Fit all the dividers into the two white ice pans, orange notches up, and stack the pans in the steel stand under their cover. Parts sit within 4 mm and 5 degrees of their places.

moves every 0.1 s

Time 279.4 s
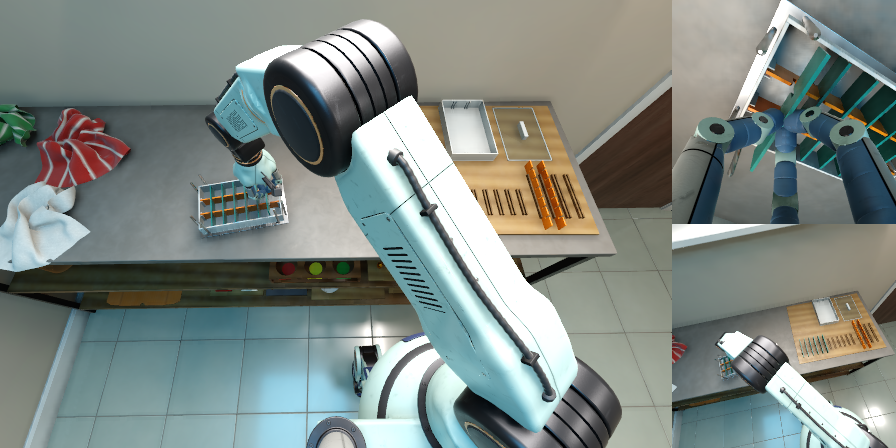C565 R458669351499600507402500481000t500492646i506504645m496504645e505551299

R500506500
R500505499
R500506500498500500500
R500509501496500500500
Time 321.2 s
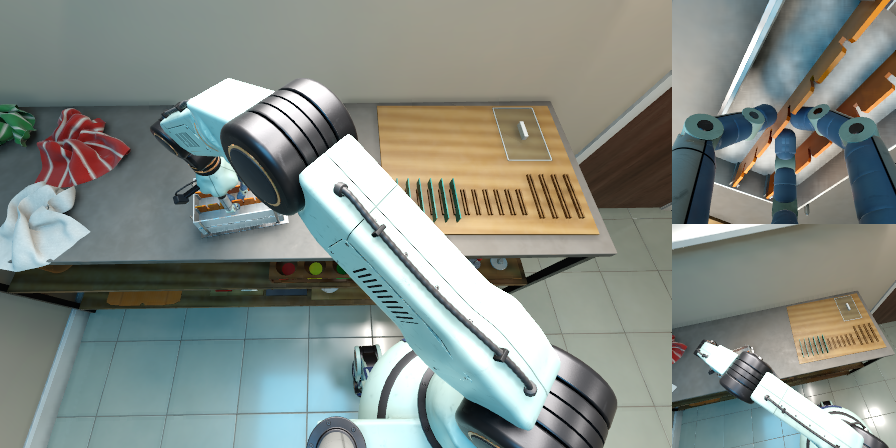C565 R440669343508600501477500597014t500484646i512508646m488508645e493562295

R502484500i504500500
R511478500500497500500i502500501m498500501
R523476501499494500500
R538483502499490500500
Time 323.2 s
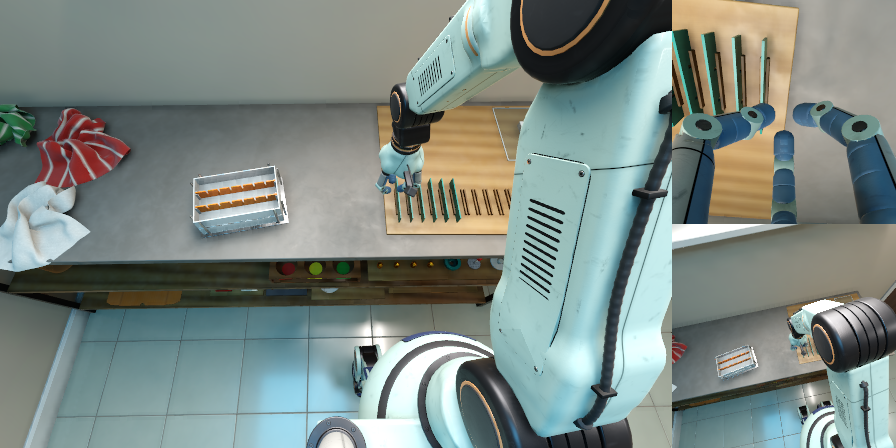C565 R542659349501600501407501537018t500483646i514509647m486508647e548526297

R554500503499485500500
R553500502500486500500
R553500502500486500500
R553502502500485500500
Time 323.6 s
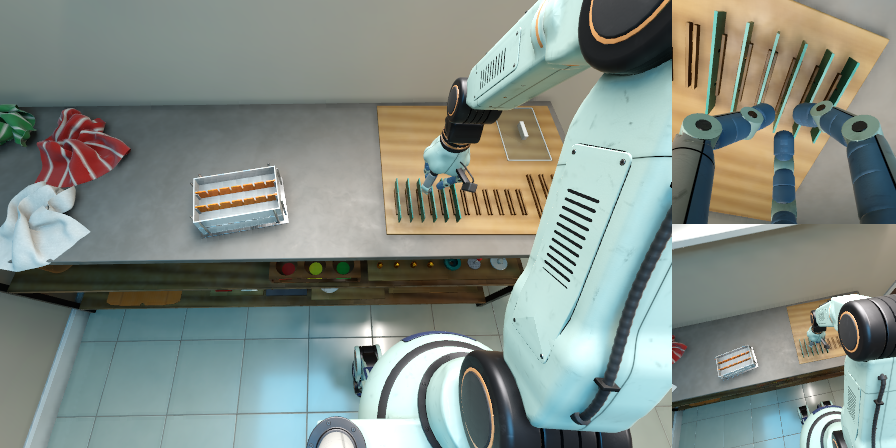C565 R566659350501600500401500516018t500483646i514509647m486508647e560526298

R551507503500486500500
R544518503500488500500
R534527502500491500500
R519526501500495499500
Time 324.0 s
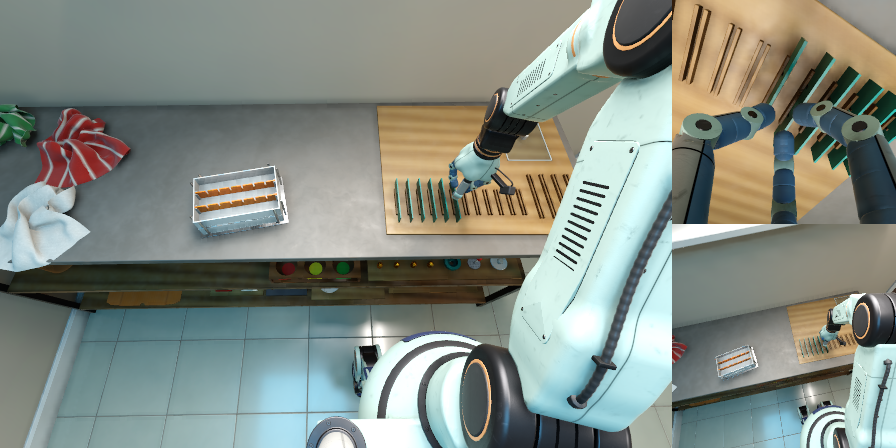C565 R584667351500600500400500500018t500483646i514509647m486508647e570532303

R507520500500498499500
R501510500
hold
hold
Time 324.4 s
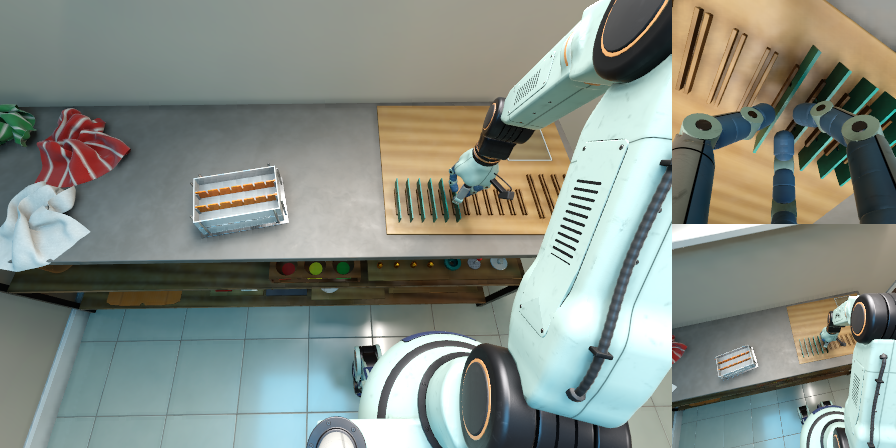C565 R585671351500600500400500499018t500483646i514509647m486508647e572535306

R499506501
R499513501500499500500
R500514501
R500512500t500504500i495497500m504498500
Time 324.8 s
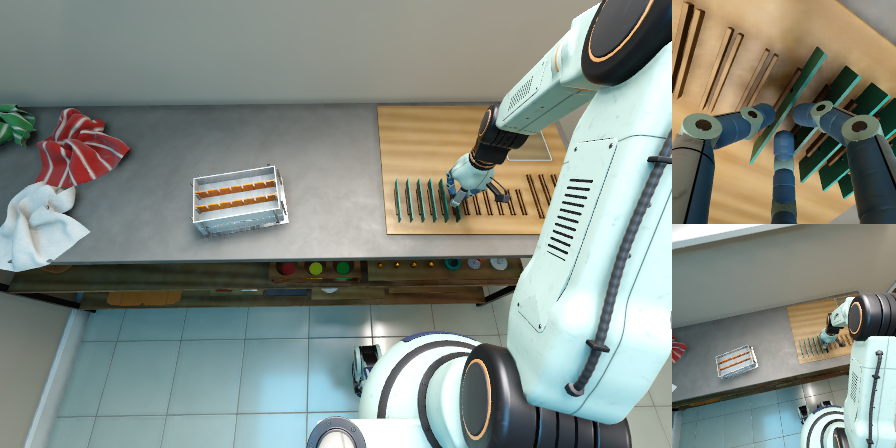C565 R585676351500600500400500498017t500483646i514509647m486508647e572538308

R500507500
R500503500t500504501i495497500m505497500
Rt500504501i495497500m505497500
Rt500505500i495497500m505497500
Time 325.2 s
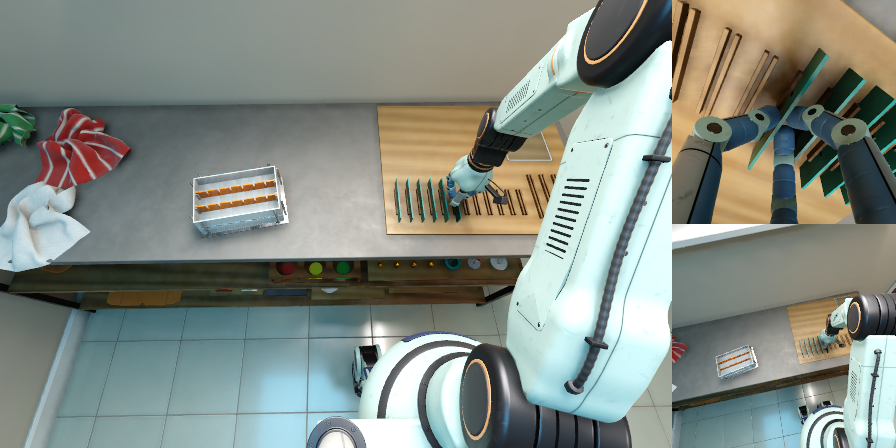C565 R585677352500600500400500498005t500488648i508505648m491505647e572540309

Rt500501499i494496499m505497499
Rt500507496i492494494m508495495
Rt500518489i480487483m520488484
R500499500t500528482i470482472m530482472
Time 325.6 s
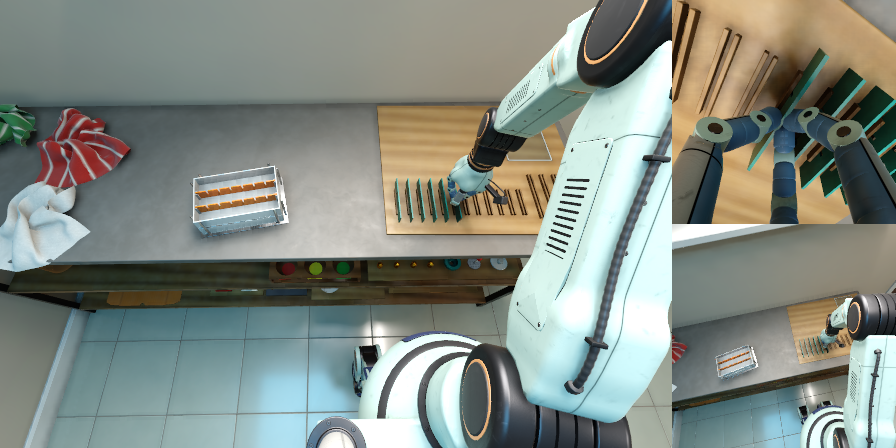C565 R585677352500600500400500498000t500490646i505503646m494503645e572540309

R500492500t500529480i468481468m531482469
R499483500i469481470m530482471
R497469499t500527481
R492458499
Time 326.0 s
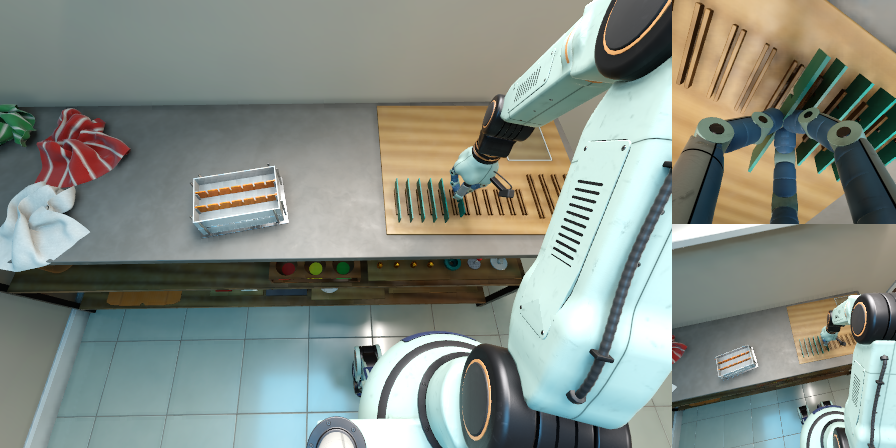C565 R583667351500600500400500498000t500491646i505504646m495504645e571534305

R478458499500499500500
R464467499
R454478499500499501500
R450487498501498501500
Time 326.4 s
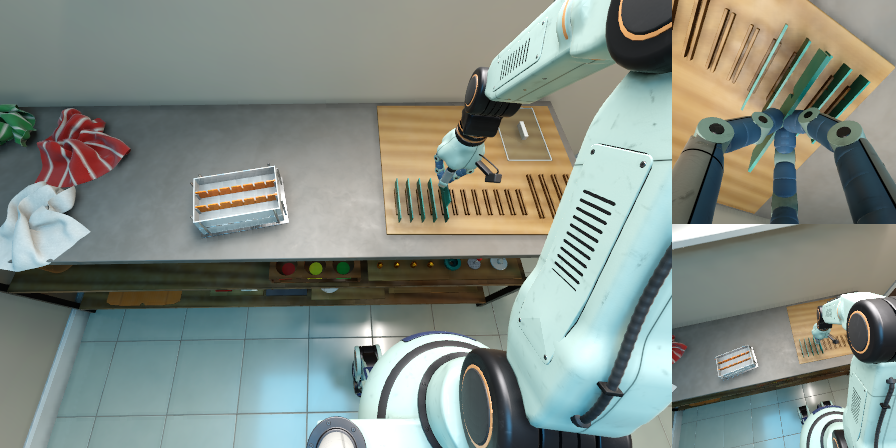C565 R567654351500600501400500496000t500491646i505504646m495504645e562525296

R448494498
R447498498500498500500
R446500498500498501500
R446501498501498501500
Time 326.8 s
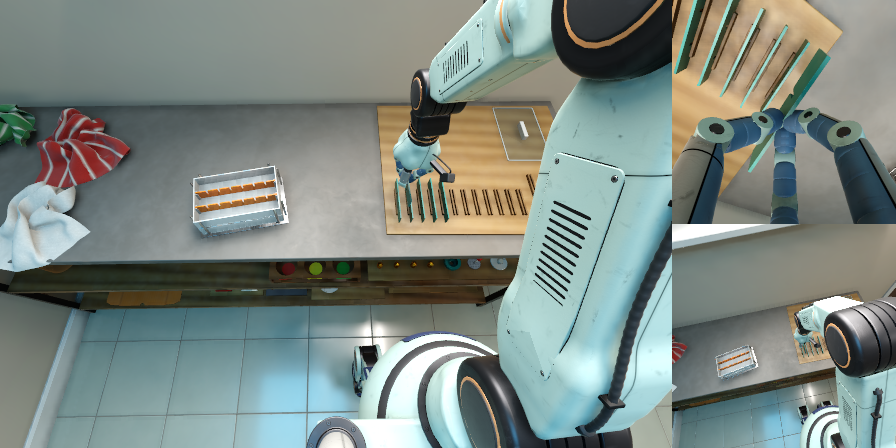C565 R543653350500600502400500494000t500491646i505504646m495504645e552523294

R447501497501498501500
R447500497
R447500498500498501500
R447500499501498501500
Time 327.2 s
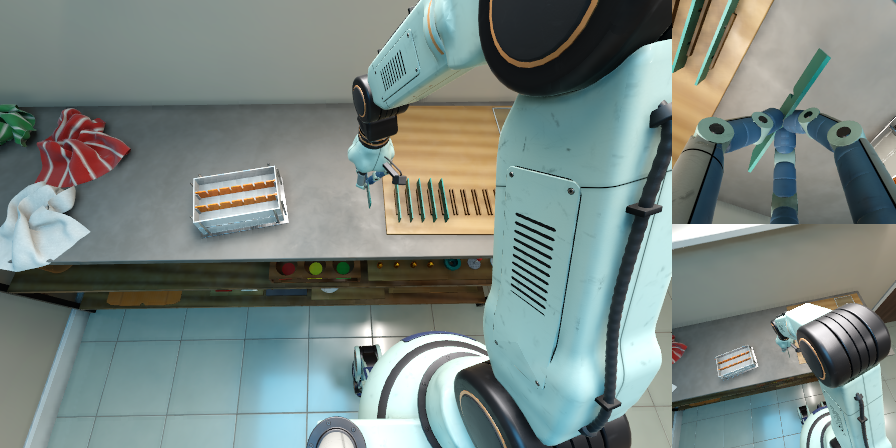C565 R519653348500600503400500491000t500491646i505504646m495504645e541524293

R447500499501498501500
R447500498
R446500498501498501500
R446500498501498501500
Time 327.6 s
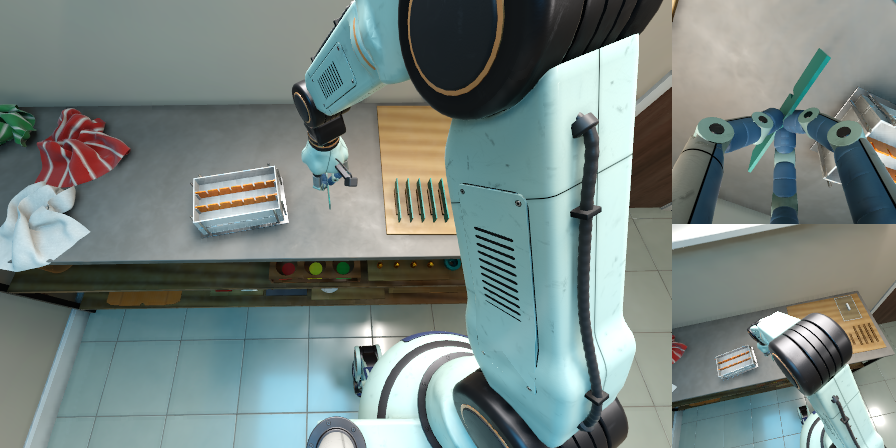C565 R495653347500600504401500488000t500491646i505504646m495504645e530528293

R447500497
R447500498501498501500
R447500498
R447500498501498501500
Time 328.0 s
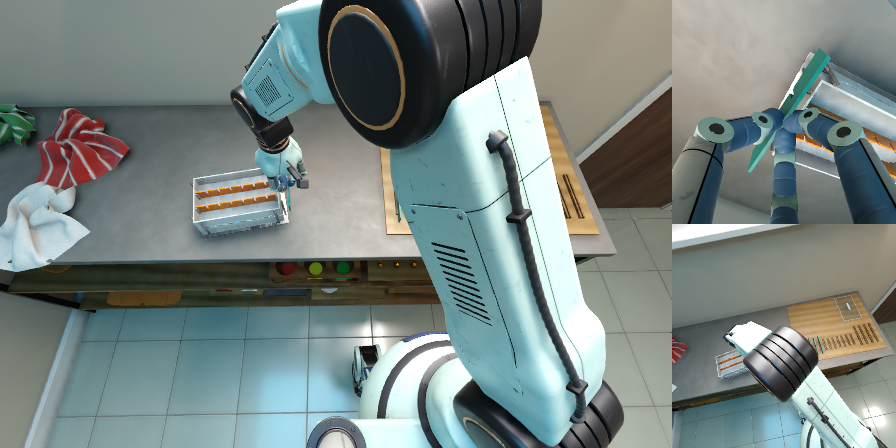C565 R472653346499600505401500486000t500491646i505504646m495504645e518534293

R447501498
R446500498501498500500
R446500498501498500500
R446500498501498501500
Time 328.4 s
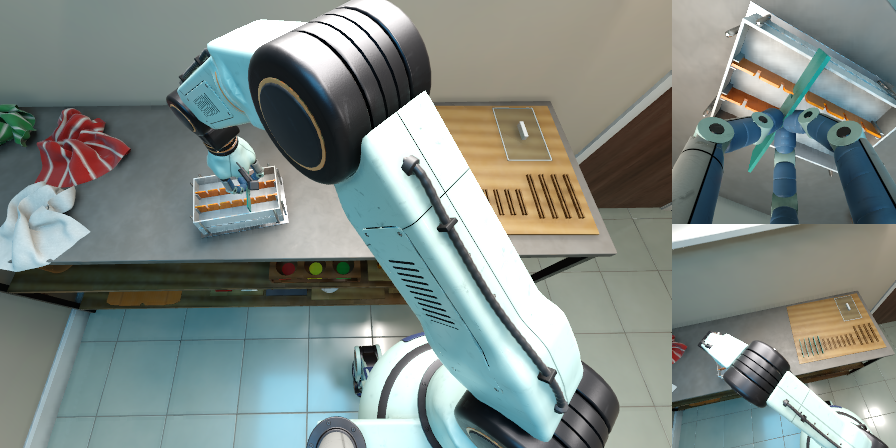C565 R448653345499600506401501483000t500491646i505504646m495504645e505543292

R447501498501498501500
R448501498501498501500
R450504498
R457508498501499501500
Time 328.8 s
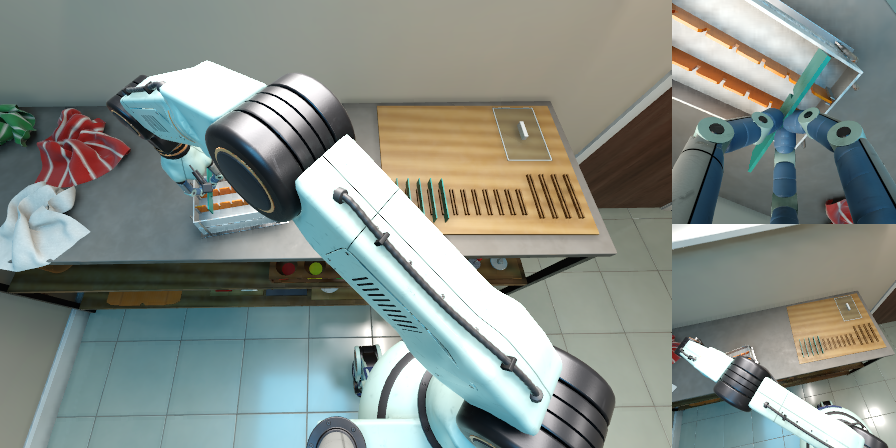C565 R428653344499600507402500481000t500491646i505504646m495504645e492557291

R473512499
R489514500
R497509501
hold
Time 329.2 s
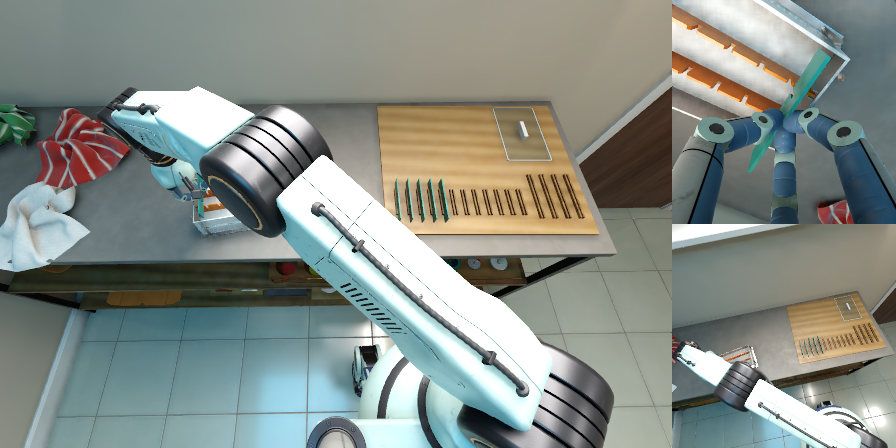C565 R420659344498600508402500480000t500491646i505504646m495504645e487566291

hold
hold
R502500500500499500500
R503501501499499500500
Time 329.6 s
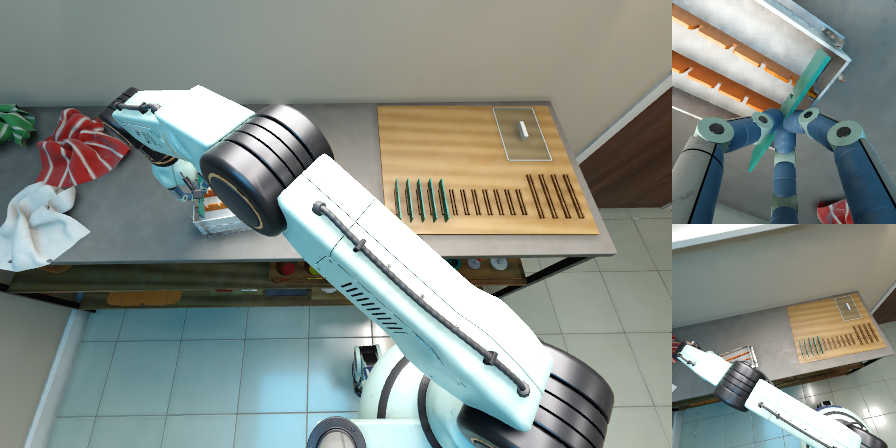C565 R421659344498600507402500479000t500491646i505504646m495504645e488566291

R502502501
R501504500
R500505499
R500506499
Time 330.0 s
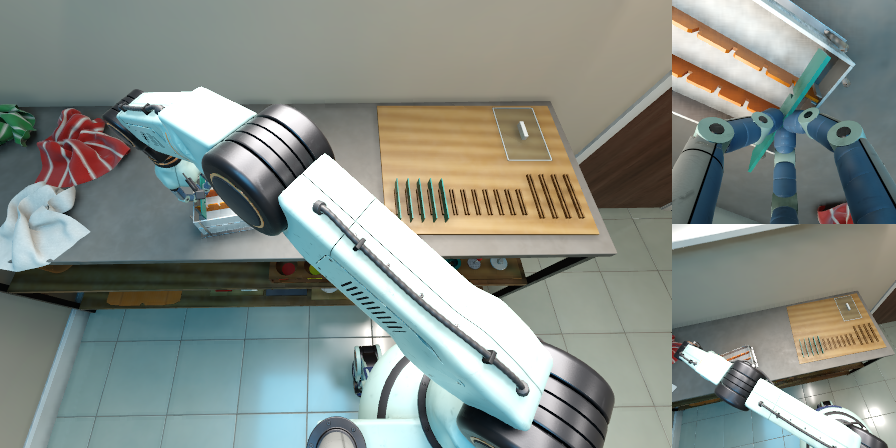C565 R421660344498600507402500479000t500491646i505504646m495504645e488567292

R500506499
R500506499
R500507500498500499500
R500509501496500499500
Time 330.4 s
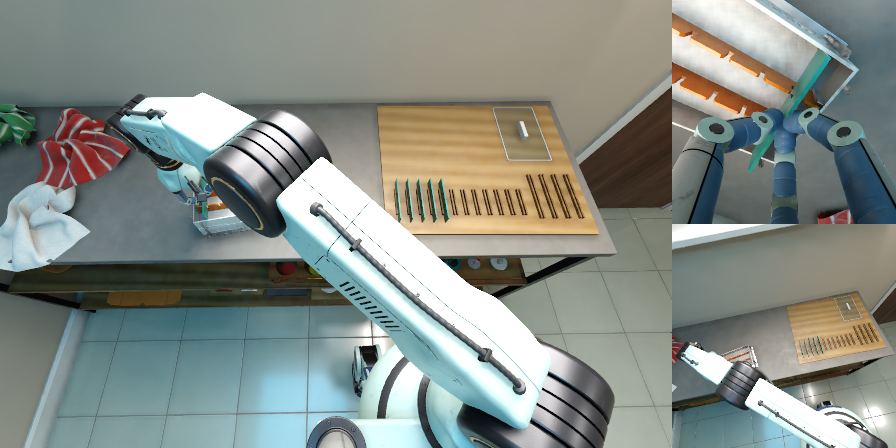C565 R421663344499600505402500479000t500491646i505504646m495504645e487569292

R499510502495500499500
R500509502496500499500
R500505502
R500501501499500500500
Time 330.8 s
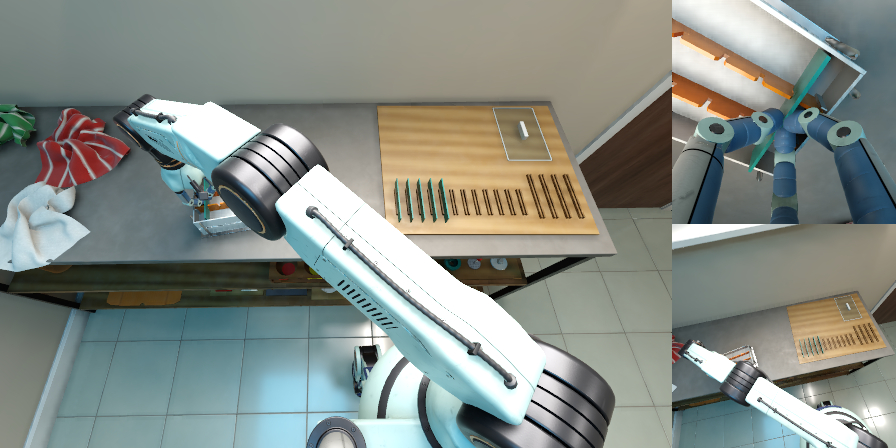C565 R421666344500600500402500479000t500491646i505504646m495504645e486575294

hold
hold
R500503500t500521487i475485479m524485480
R500505500t500507496i491494494m509494494
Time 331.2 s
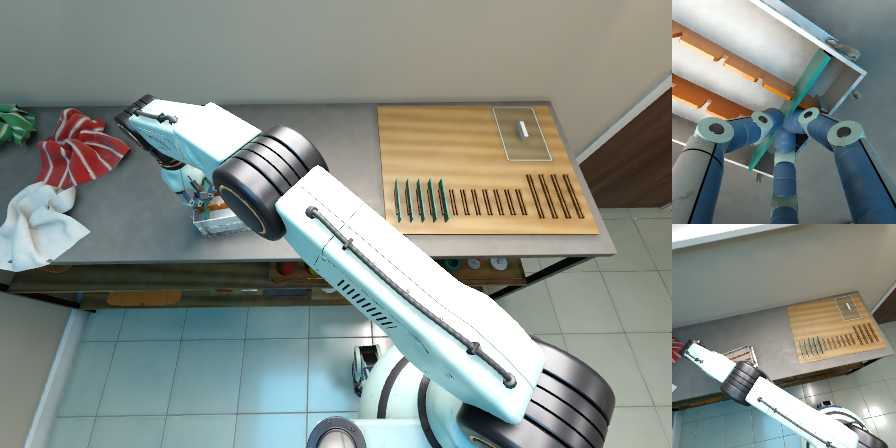C565 R421667344500600500402500479000t500491646i505504646m495504645e486576294

R500504500t500499500i501500500m499500500
Rt500497500i503501500m498501500
R500497500t500496500i504502500m496502500
R500493500t500501499i500500499m500500499
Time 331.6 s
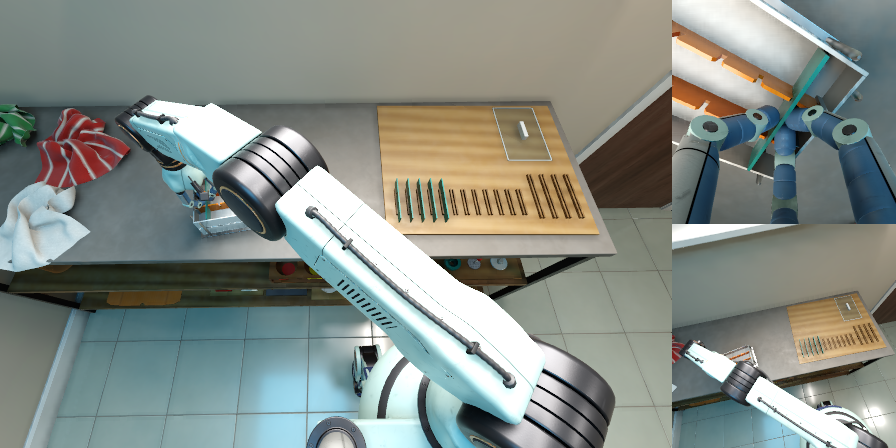C565 R421667344500600500402500479005t500487646i508505646m492506646e486576294

R500487500t500496500i505503500m495503500
R502484500t500497500i505503500m495502500
R511482500500501500500i505503501m495502501
R524484500t500499500i503501501m497501501
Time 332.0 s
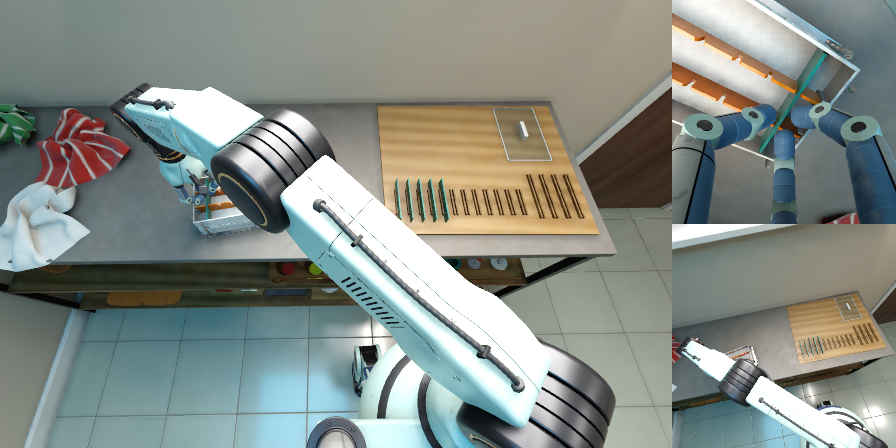C565 R425660344500600500402500480015t500484646i513508646m487508646e488570294

R538489502500501500500m498501501
R549496502500502500500i501500500
R553500502i501500500
R554500502500502499500
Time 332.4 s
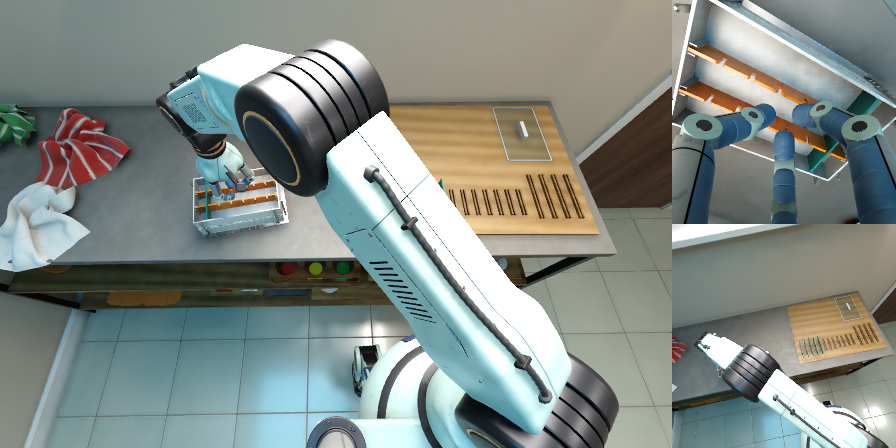C565 R446659345499600500402499482017t500484646i514508647m486508646e499552295

R554499502499502499500
R553499502499502499500
R553500502500502499500
R553500502500502500500
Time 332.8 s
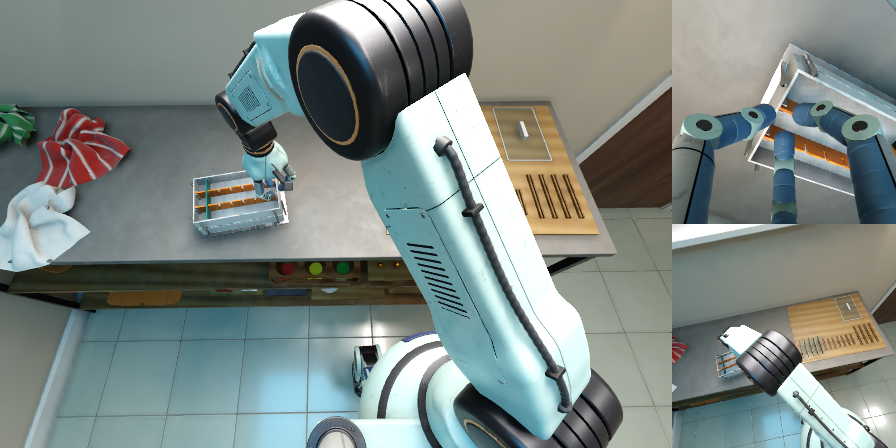C565 R469658346500600500401500485017t500484646i514508647m486508646e512541296

R554500502500502500500
R553500502500502499500
R553500502499502499500
R553500502499502499500
